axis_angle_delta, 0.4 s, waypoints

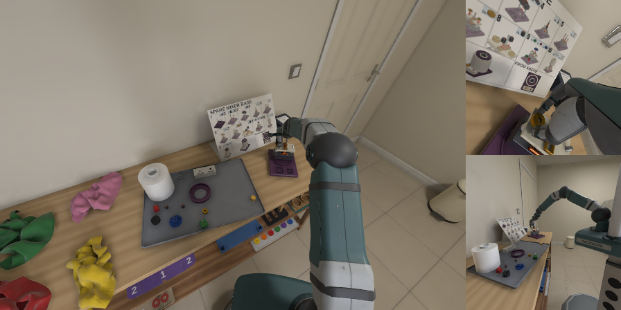R 778 102 130, 2 1 -100, 99 10 2, 8, tips 11 31 124, 19 64 126, 6 44 71. Base. Camera 19 190 780, 69 15 -71, 21 -98 0

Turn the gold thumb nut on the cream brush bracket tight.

position: 0.0 0.0 0.0; rotation: 0.82 0.37 0.45 0.1; gripper: 1.2; thumb: 0.7 -0.4 0.0; index: -0.4 0.5 0.0; middle: 0.0 0.0 0.0
base: 0.0 0.0 0.0
